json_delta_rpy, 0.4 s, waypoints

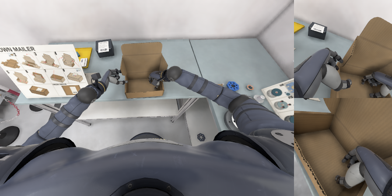R 491 -57 867, -7 11 -99, 85 53 0, 26, tips 15 18 124, 15 75 125, 6 43 75, -10 40 66, -21 39 60. L 480 116 975, 30 -81 -50, -94 -34 -1, 35, tips 15 -13 124, 14 -83 125, 6 -43 74, -10 -40 66, -21 -39 60. Base. Head -2 64. Camera 108 -1 1450, 44 -2 -90, -4 -100 0

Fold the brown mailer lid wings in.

{"right": {"position": {"x": -0.3, "y": -2.6, "z": -11.9}, "rotation": {"roll": 0.1, "pitch": 0.3, "yaw": -0.1}, "grip": 0.41, "thumb": {"thumb_x": -0.9, "thumb_y": -7.8, "thumb_z": 1.3}, "index": {"index_x": -0.1, "index_y": 11.1, "index_z": 0.4}, "middle": {"middle_x": 0.0, "middle_y": 0.1, "middle_z": -0.7}, "ring": {"ring_x": 0.0, "ring_y": 0.6, "ring_z": -0.3}, "little": {"little_x": 0.3, "little_y": 0.0, "little_z": 0.0}}, "left": {"position": {"x": 28.0, "y": -49.3, "z": 2.9}, "rotation": {"roll": -0.4, "pitch": 0.4, "yaw": 7.8}, "grip": 0.33, "thumb": {"thumb_x": -0.2, "thumb_y": -0.6, "thumb_z": -0.4}, "index": {"index_x": 1.9, "index_y": 7.0, "index_z": 1.0}, "middle": {"middle_x": 0.0, "middle_y": 0.0, "middle_z": 0.1}, "ring": {"ring_x": -0.1, "ring_y": -0.1, "ring_z": -0.3}, "little": {"little_x": 0.2, "little_y": 0.0, "little_z": 0.1}}}
